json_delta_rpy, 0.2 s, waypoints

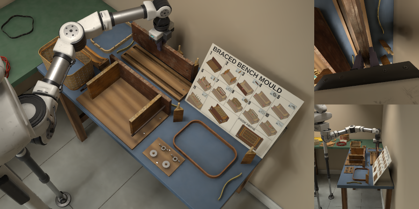R 861 191 161, 0 0 -100, 97 25 0, 16. Base. Camera 312 -673 1264, 28 46 -84, 85 -52 -1

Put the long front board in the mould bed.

{"arm": {"position": {"x": -0.5, "y": -0.9, "z": 23.2}, "grip": 0.00}, "base": {"forward": 0.0, "left": -0.1, "turn_left": 0.0}}
